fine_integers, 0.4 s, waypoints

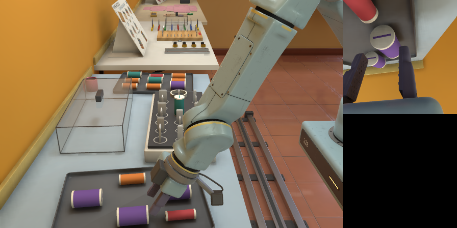R 587 242 62, 51 7 -86, -13 99 0, 45. Base. Camera 547 761 514, 1 -90 -43, -100 -1 0
58715,24205,6241,-1705,25973,497,4542,0,0,0

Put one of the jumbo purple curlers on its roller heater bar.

60256,24032,3004,-1660,24934,539,4542,3,2,1
